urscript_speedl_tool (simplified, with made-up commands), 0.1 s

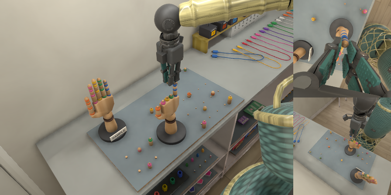R 32 561 685, 0 100 0, 64 0 -77, 14. Camera 892, -7 69 72, 99 11 0

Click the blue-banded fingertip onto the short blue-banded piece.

speedl(in_tool([0.001, -0.004, 0.028, 0.00, 0.00, 0.00]), a=5)
rq_move(255)
